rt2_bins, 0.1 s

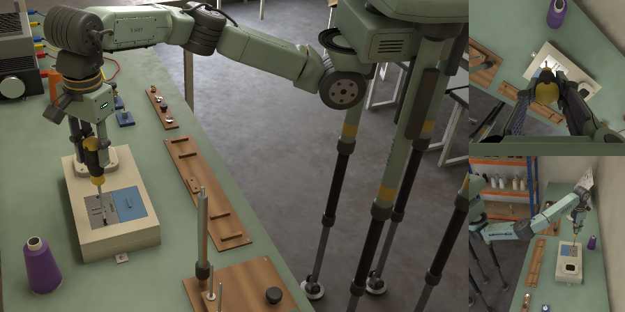R 786 239 1041, 0 0 -100, 77 -64 0, 31. Base. Camera 668 1017 1626, -15 -78 -61, -99 16 4

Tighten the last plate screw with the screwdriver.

0 127 129 128 128 128 83 209 128 128 128
